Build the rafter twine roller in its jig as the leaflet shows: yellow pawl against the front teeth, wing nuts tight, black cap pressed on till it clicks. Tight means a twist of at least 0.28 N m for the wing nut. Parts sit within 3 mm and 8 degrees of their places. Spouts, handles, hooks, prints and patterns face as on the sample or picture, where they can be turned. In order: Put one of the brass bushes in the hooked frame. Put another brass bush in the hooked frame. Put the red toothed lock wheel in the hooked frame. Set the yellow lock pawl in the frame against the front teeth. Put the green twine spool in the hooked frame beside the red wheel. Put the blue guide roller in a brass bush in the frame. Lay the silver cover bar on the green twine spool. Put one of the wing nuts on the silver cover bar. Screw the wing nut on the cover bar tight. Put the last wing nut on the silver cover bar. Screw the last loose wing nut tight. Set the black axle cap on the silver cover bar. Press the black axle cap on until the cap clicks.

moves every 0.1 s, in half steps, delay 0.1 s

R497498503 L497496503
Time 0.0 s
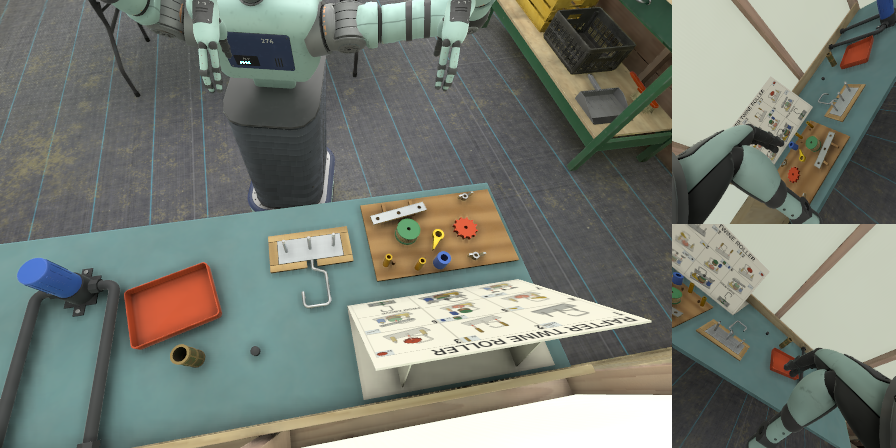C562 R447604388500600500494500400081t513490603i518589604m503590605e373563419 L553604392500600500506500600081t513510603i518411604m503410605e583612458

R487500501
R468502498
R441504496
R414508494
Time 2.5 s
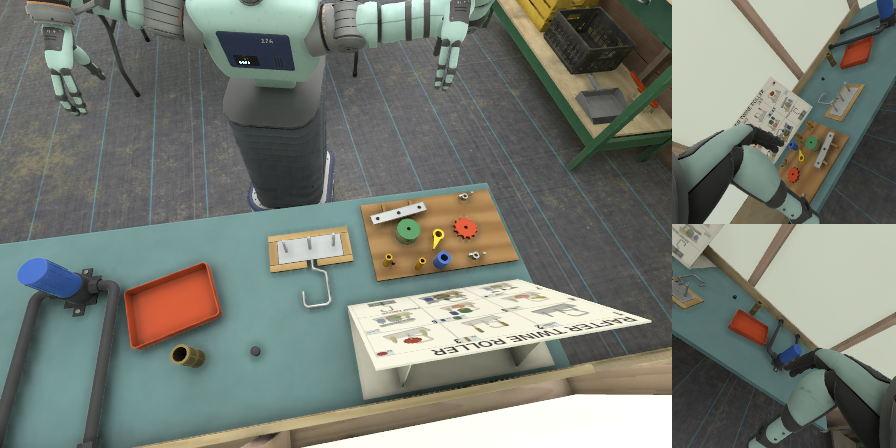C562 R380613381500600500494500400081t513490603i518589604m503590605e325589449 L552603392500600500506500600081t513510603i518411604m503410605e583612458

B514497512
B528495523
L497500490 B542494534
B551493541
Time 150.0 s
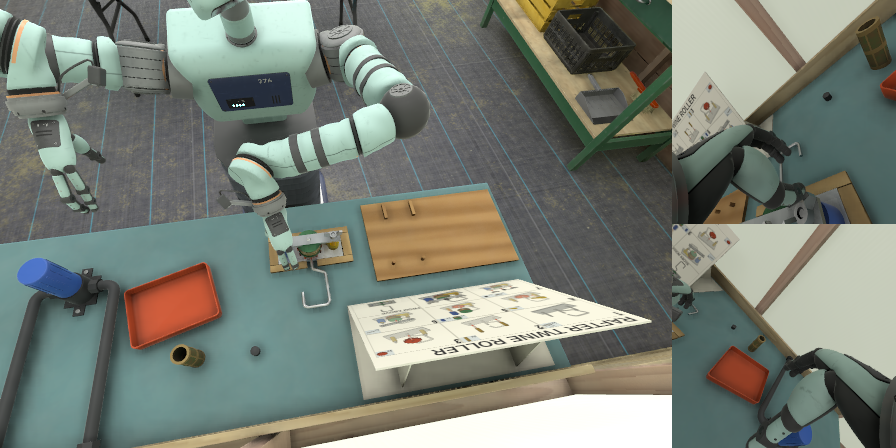C562 R401613327500600500517500401081t513490603i518589604m503590605e332589381 L474661316503600494450507586037t514482604i520433605m505433605e530601361

L492496520500494500500t501505501
L496496522500494500500t500506501
L502498522500492500500t499506500
L506498522500492500500t498506500
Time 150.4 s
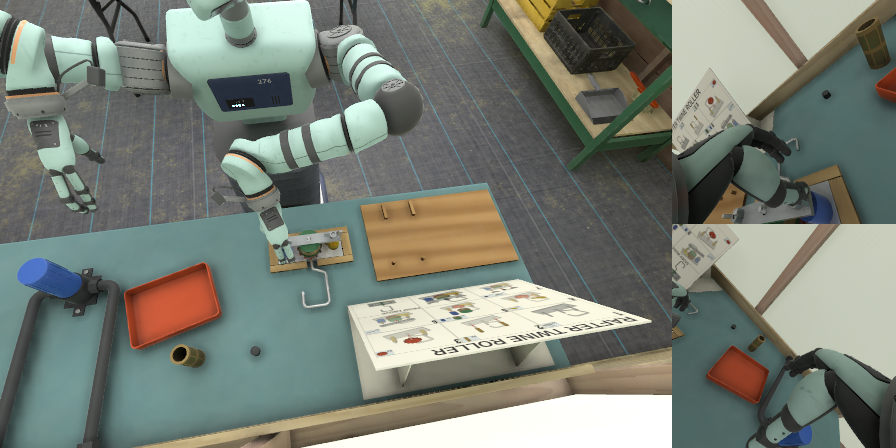C562 R401613327500600500517500401081t513490603i518589604m503590605e332589381 L473661320504600494445507584039t516485605i520433605m505433605e528598361

L509498521500494500500t498506500
L514496519500494500500t497504500
L518496516500492500500t497504500
L516498513500494500500t496503500
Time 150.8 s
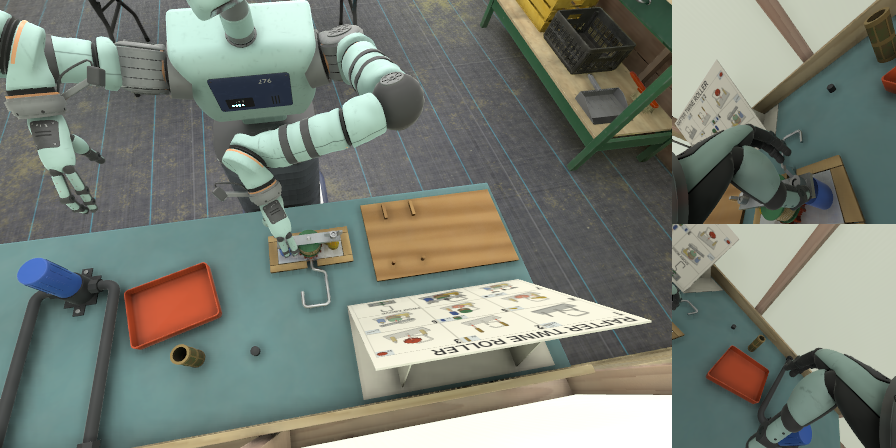C562 R401613327500600500517500401081t513490603i518589604m503590605e332589381 L475661323504600494441507580043t516489605i520433605m505433605e529596363

L516496508500494500500
L508496507502494501500t495503500
L494496509507498505500t494502500e500512496
L486498509509500506500t493501500
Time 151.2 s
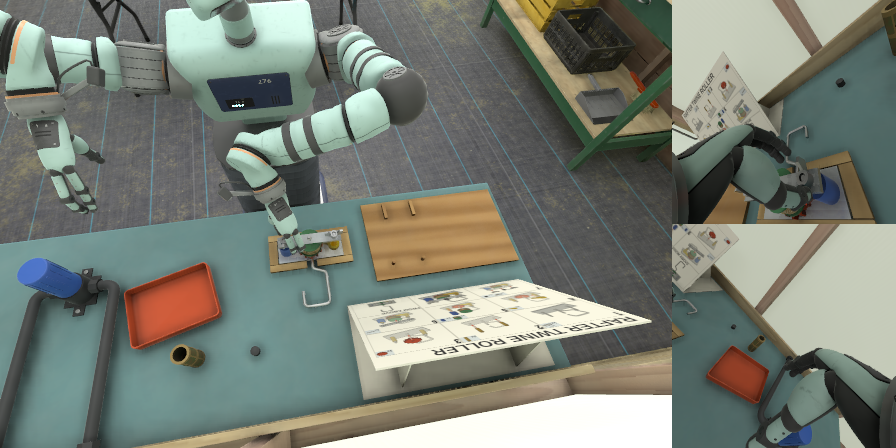C562 R401613327500600500517500401081t513490603i518589604m503590605e332589381 L477662325503600496437505578045t515490605i520433605m505433605e529596363

L487500506507500505500t497499500
L491498505t501498500
Lt503498500
hold
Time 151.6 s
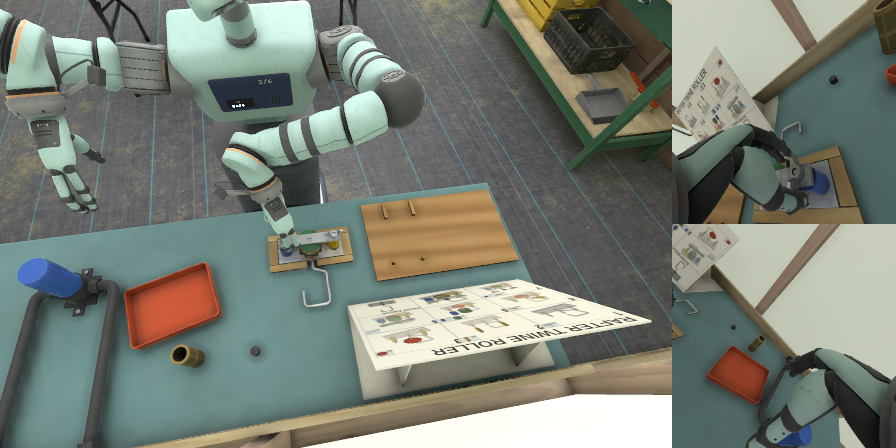C562 R401613327500600500517500401081t513490603i518589604m503590605e332590381 L474662326501600500437501578044t511490605i520433605m505433605e528596362

hold
Lt500493500i497508500m498497500
Lt500487500i497511500
hold
